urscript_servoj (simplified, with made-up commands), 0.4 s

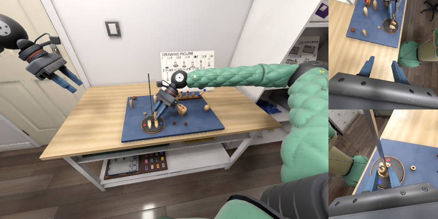R joints 97 59 -102 126 -53 54 -61, 566 -112 89, -25 66 -71, 93 37 2, 28. L joints 103 61 -84 118 -58 78 -40, 636 197 262, -7 -50 -86, -99 14 0, 49. Torso joints 456. Camera 142 -24 485, 73 -22 -65, -29 -96 0
right: servoj([1.6986, 1.0332, -1.7740, 2.1963, -0.9242, 0.9468, -1.0596])
right: rq_move(190)
left: servoj([1.7987, 1.0637, -1.4735, 2.0573, -1.0048, 1.3623, -0.6903])
left: rq_move(141)
set_torso([0.456])

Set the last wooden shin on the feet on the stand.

right: servoj([1.7310, 1.0656, -1.7643, 2.1811, -0.8788, 0.9975, -1.0881])
left: servoj([1.7633, 1.0187, -1.4787, 2.0252, -1.0127, 1.3137, -0.6959])
left: rq_move(151)
